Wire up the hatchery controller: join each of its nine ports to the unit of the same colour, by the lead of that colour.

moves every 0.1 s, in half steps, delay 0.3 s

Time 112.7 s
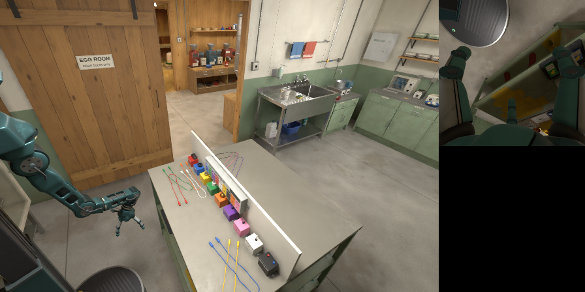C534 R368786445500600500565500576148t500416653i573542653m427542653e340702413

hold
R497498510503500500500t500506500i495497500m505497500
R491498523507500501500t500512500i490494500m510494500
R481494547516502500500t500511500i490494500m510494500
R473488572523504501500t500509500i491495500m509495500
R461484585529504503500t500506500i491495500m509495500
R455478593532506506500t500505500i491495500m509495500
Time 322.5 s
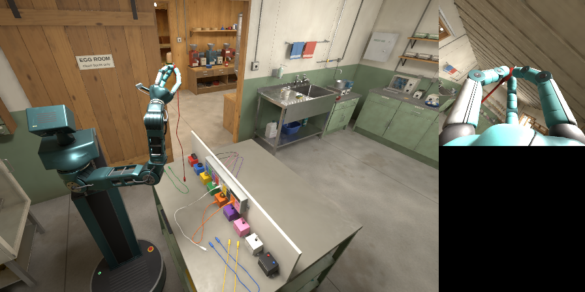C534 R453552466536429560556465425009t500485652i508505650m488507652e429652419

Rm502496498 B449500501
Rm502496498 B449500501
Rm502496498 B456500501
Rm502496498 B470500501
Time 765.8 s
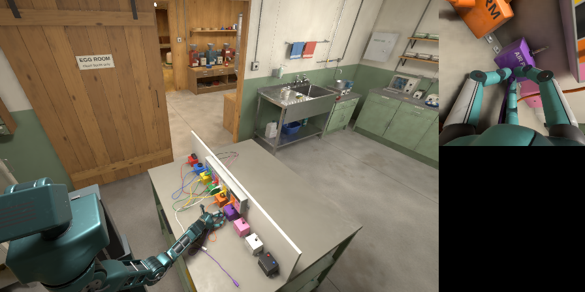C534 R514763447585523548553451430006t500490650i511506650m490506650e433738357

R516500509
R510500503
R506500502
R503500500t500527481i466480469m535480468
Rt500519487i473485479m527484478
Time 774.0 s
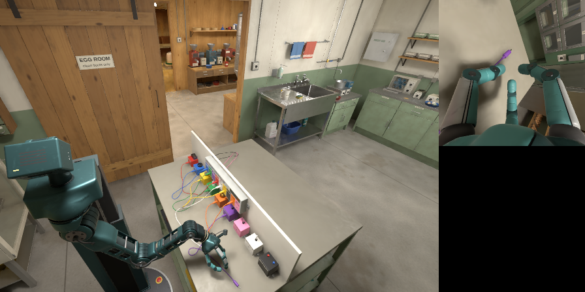C534 R511754369555557439456459420028t500478653i519511653m481511653e414743374

hold
hold
hold
R501498498
hold
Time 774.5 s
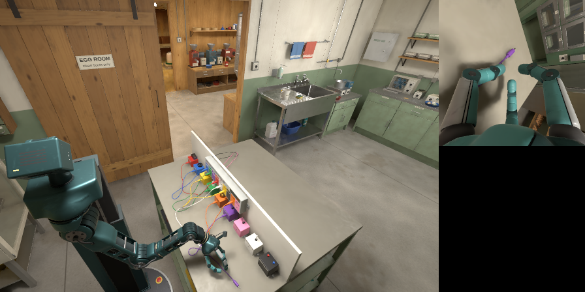C534 R511756369556557440456459420028t500478653i519511653m481511653e413743374

hold
hold
R511504493
R521508484500502500500
R535512472500504500500
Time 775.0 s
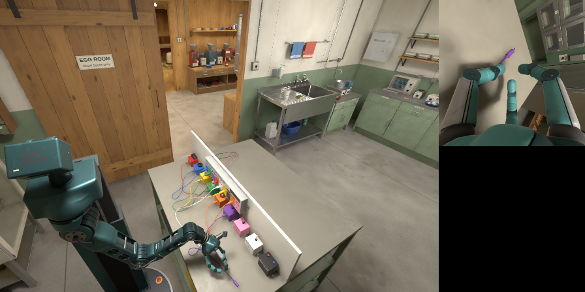C534 R511756368556557440456459420028t500478653i519511653m481511653e413743374

R545516462500504500500
R549518461500504500500
R544520464
R533520473501502498500
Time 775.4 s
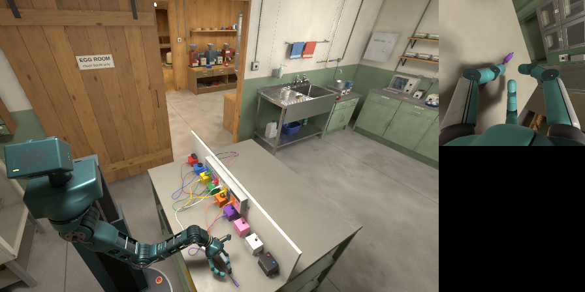C534 R518758363554557438454459421028t500478653i519511653m481511653e418741373

R521520481
R509518489
R504514495
R501512498
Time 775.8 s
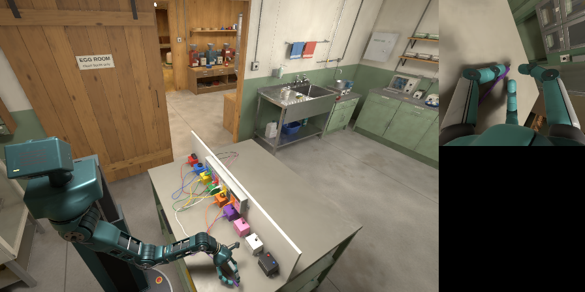C534 R526763357553557438452459422028t500478653i519511653m481511653e423738371

R500514500t500503500i497498500m503498500
R500510500t500509500i492496500m508495500
R500508500t500502499i498499499m503498499
R498508499t500504498i494497497m506497497
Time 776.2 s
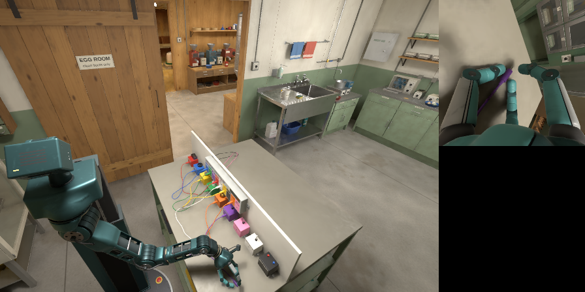C534 R527765356553557438452459422026t500479652i519511653m481511653e423738370

R498508499t500504499i495497498m505497498
hold
hold
R500504500
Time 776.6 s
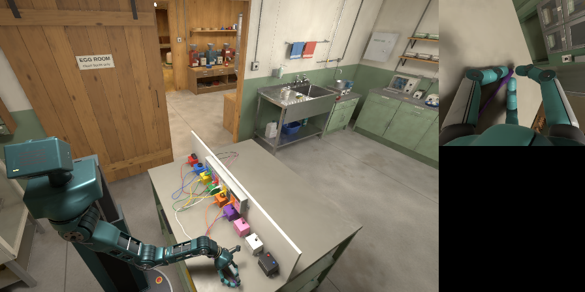C534 R527766356554557438452460422013t500485651i512507651m487507651e423738370

Rt500502499
R500502500
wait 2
R498500499i499499500m504498498
R498496499i499499499m505498497
R500494500m504498498
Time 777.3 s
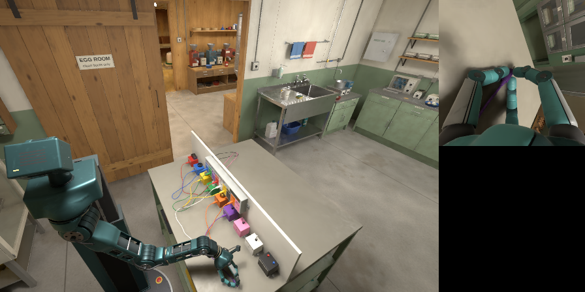C534 R527766357554557438452459422010t500486652i510506651m487507652e423738370

R503490500i501500500m503499499
R500484500
R500482500
R500480500
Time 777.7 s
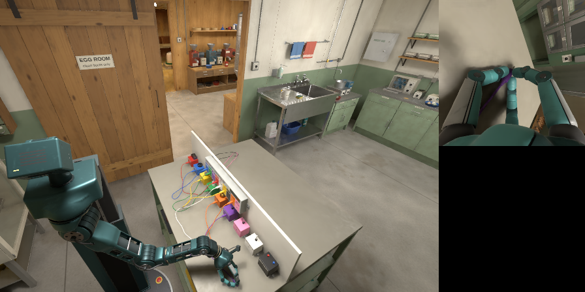C534 R526765356553557438453459422010t500485652i509505650m488507652e423738370

R500472500
R500460500
R500450503500498500500
R499450510499492502500
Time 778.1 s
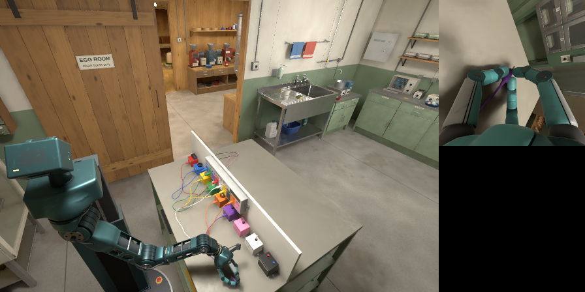C534 R526761356553557438452459422010t500485652i509505650m487507652e424737370

R499458520499486502500
R498472533500478500500
R501484543500470500500
R498492548500464500500
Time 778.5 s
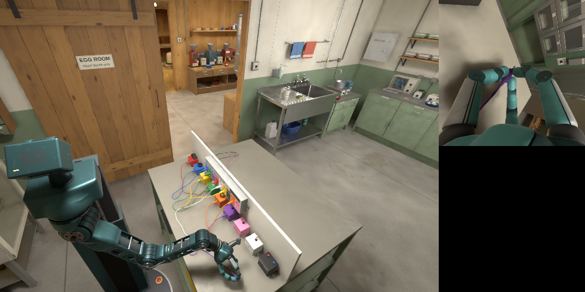C534 R526751359557557441457459420010t500485652i509505650m487507652e426736371

R497496550500462500500
R498498548500462500500
R500498550500462500500
R501496551502462501500
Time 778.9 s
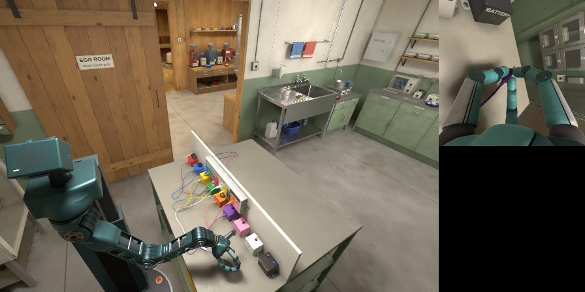C534 R526749369569557456478459412010t500485652i509505650m487507652e424737371

R500496550502462501500
R500496550500462500500
R500498550500462500500
R500498552500462500500
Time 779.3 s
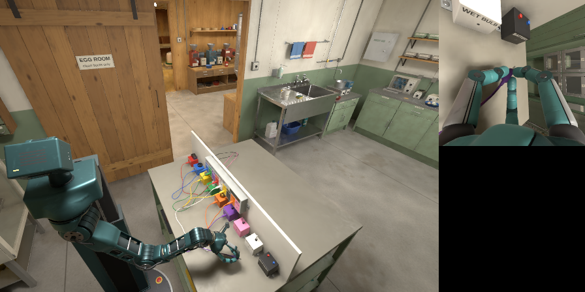C534 R526748380579557477504459409010t500485652i509505650m487507652e423738370

R501496551500462500500
R501496551502462501500
R500496550502462501500
R500496550500462500500
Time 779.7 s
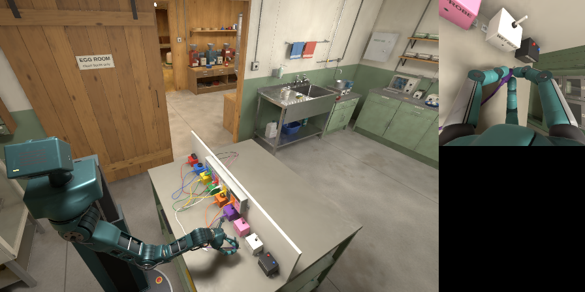C534 R526747392582557500529459414010t500485652i509505650m487507652e425736370

R500498550500462500500
R503496549500464500500
R502496547500466500500
R502498538500472500500
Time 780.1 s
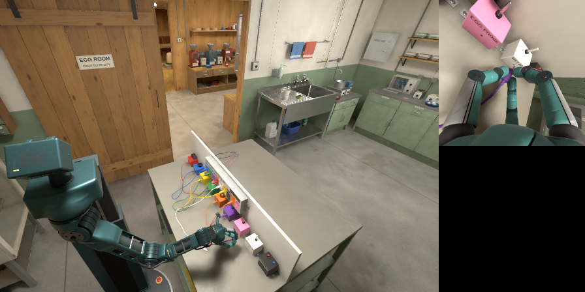C534 R526747404579557523551459425010t500485652i509505650m487507652e430733370

R501498527502480501500
R498498514502488501500
R499498504
hold
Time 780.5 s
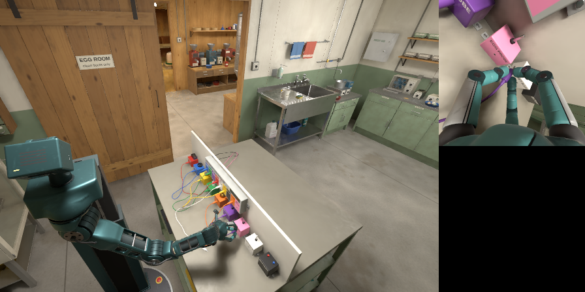C534 R526746412572557538566459437010t500485652i509505650m487507652e435729371

hold
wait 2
R507502504
R515504507
R525506514498500499500
